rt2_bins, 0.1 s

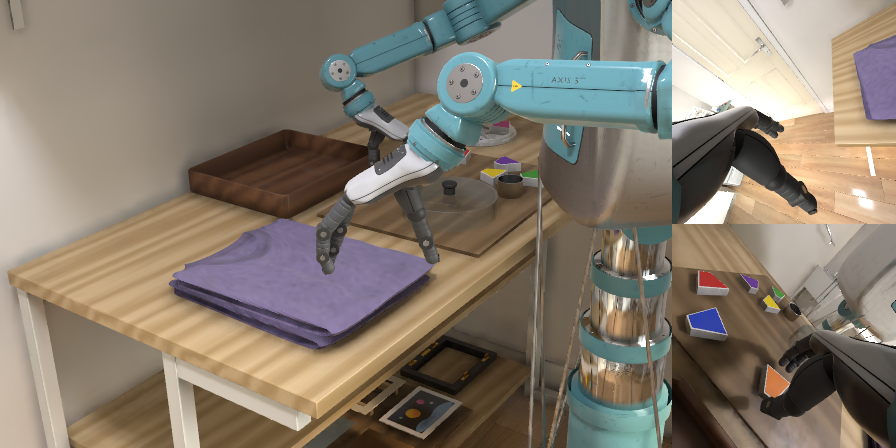R 355 -381 42, 0 0 -100, -90 44 0, 55, tips 16 11 125, 21 81 125, 4 80 126. L 430 390 233, 0 0 -100, -100 0 0, 96, tips 15 12 123, 21 -106 124, 4 -106 125. Base. Camera 487 1346 698, -1 -91 -40, -100 2 -4

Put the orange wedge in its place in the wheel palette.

0 128 128 125 128 128 128 132 128 129 128 128 127 128 128 127 128 128 128 128 128 128 128 0 128 128 128 128 128 128 128 128 128 128 128 128
